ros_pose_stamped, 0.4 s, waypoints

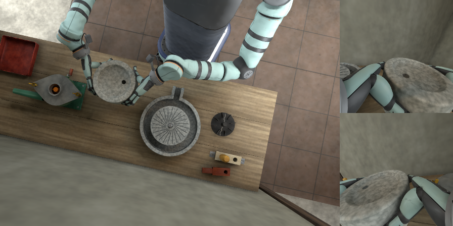R 570 -161 128, -14 84 -53, 99 15 -2, 81, tips 13 -32 89, 17 112 88, 4 110 91. L 556 -82 130, 16 -84 -52, -98 -19 0, 81, tips 13 32 88, 17 -112 88, 4 -110 91. Base. Camera 630 138 1076, -6 -2 -100, -47 88 1
right_pose: {position: {x: 0.5696, y: -0.1610, z: 0.1282}, orientation: {x: -0.572, y: -0.660, z: -0.310, w: 0.375}}
right_gripper: {position: 0.0806}
right_thumb: {thumb_x: 0.0133, thumb_y: -0.0317, thumb_z: 0.0888}
right_index: {index_x: 0.0175, index_y: 0.1119, index_z: 0.0883}
right_middle: {middle_x: 0.0044, middle_y: 0.1102, middle_z: 0.0914}
left_pose: {position: {x: 0.5556, y: -0.0817, z: 0.1295}, orientation: {x: 0.675, y: -0.553, z: 0.377, w: 0.311}}
left_gripper: {position: 0.0806}
left_thumb: {thumb_x: 0.0134, thumb_y: 0.0321, thumb_z: 0.0882}
left_index: {index_x: 0.0173, index_y: -0.1119, index_z: 0.0879}
left_middle: {middle_x: 0.0041, middle_y: -0.1102, middle_z: 0.0908}
base: {forward: 0.0000, left: 0.0000, turn_left: 0.000}

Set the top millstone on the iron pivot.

right_pose: {position: {x: 0.5759, y: -0.0669, z: 0.1582}, orientation: {x: -0.583, y: -0.652, z: -0.323, w: 0.361}}
right_thumb: {thumb_x: 0.0259, thumb_y: -0.0302, thumb_z: 0.0888}
right_index: {index_x: 0.0279, index_y: 0.0797, index_z: 0.1014}
right_middle: {middle_x: 0.0072, middle_y: 0.1024, middle_z: 0.0944}
left_pose: {position: {x: 0.5672, y: -0.0188, z: 0.1595}, orientation: {x: 0.653, y: -0.582, z: 0.361, w: 0.324}}
left_thumb: {thumb_x: 0.0284, thumb_y: 0.0281, thumb_z: 0.0902}
left_index: {index_x: 0.0263, index_y: -0.0828, index_z: 0.1009}
left_middle: {middle_x: 0.0060, middle_y: -0.1054, middle_z: 0.0938}
